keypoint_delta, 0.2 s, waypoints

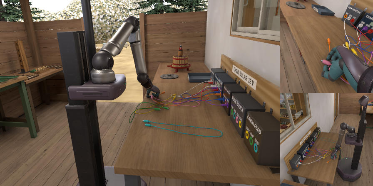R 68 512 1415, -15 94 30, 89 0 45, 11, tips 16 28 107, 17 65 108, 7 43 75, -10 40 66, -21 39 59. Base. Camera 1309, -2 32 95, 100 5 0

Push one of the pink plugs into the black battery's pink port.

R500502502496501498504501502t500499501i500500500r500501499l500500500 B500501500
